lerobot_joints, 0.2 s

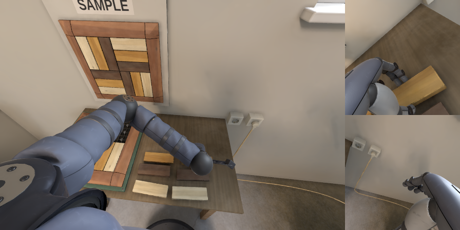R joints 102 95 -69 134 -91 86 -141, 381 -360 386, 0 0 -100, 100 0 0, 96, tips 15 -12 123, 21 106 124, 4 106 125, -13 107 122, -28 104 102. L joints 69 20 -111 110 27 -92 122, 444 46 30, 2 0 -100, -95 -31 -2, 44, tips 15 -16 125, 24 -75 126, 6 -75 126, -10 -40 66, -21 -39 59. Torso joints 763. Base. Head 24 47. Camera 123 32 655, 62 28 -73, 41 -91 0
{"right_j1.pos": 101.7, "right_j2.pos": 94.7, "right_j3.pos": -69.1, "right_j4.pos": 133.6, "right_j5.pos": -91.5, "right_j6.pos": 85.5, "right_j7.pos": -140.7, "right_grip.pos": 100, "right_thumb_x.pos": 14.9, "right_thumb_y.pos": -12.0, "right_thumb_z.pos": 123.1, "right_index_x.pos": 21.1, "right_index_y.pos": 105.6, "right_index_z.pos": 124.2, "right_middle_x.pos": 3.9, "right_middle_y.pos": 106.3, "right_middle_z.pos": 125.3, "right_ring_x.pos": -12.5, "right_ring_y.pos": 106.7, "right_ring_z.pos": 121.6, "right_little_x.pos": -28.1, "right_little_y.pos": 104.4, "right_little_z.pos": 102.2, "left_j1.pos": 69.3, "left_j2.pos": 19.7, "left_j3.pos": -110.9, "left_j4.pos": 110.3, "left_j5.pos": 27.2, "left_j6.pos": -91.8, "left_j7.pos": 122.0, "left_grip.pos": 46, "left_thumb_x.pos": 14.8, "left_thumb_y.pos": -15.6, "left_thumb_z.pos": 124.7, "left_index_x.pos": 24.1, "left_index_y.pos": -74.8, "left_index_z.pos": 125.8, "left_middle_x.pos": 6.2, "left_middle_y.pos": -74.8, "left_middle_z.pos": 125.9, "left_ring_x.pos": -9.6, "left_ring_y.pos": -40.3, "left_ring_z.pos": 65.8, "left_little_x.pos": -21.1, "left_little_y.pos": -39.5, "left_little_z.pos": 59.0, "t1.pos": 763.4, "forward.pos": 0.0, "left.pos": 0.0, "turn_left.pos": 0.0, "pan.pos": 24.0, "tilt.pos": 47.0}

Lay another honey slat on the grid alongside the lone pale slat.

{"right_j1.pos": 101.7, "right_j2.pos": 94.7, "right_j3.pos": -69.1, "right_j4.pos": 133.6, "right_j5.pos": -91.5, "right_j6.pos": 85.6, "right_j7.pos": -140.7, "right_grip.pos": 100, "right_thumb_x.pos": 14.9, "right_thumb_y.pos": -12.0, "right_thumb_z.pos": 123.1, "right_index_x.pos": 21.1, "right_index_y.pos": 105.6, "right_index_z.pos": 124.3, "right_middle_x.pos": 3.9, "right_middle_y.pos": 106.3, "right_middle_z.pos": 125.3, "right_ring_x.pos": -12.6, "right_ring_y.pos": 106.7, "right_ring_z.pos": 121.6, "right_little_x.pos": -28.2, "right_little_y.pos": 104.3, "right_little_z.pos": 102.2, "left_j1.pos": 69.3, "left_j2.pos": 19.7, "left_j3.pos": -110.9, "left_j4.pos": 110.3, "left_j5.pos": 27.1, "left_j6.pos": -91.8, "left_j7.pos": 122.0, "left_grip.pos": 28, "left_thumb_x.pos": 16.9, "left_thumb_y.pos": -42.1, "left_thumb_z.pos": 118.7, "left_index_x.pos": 22.6, "left_index_y.pos": -65.2, "left_index_z.pos": 123.8, "left_middle_x.pos": 6.2, "left_middle_y.pos": -65.2, "left_middle_z.pos": 122.4, "left_ring_x.pos": -9.6, "left_ring_y.pos": -40.3, "left_ring_z.pos": 62.8, "left_little_x.pos": -21.1, "left_little_y.pos": -39.5, "left_little_z.pos": 56.0, "t1.pos": 763.4, "forward.pos": 0.0, "left.pos": 0.0, "turn_left.pos": 0.0, "pan.pos": 24.0, "tilt.pos": 47.0}
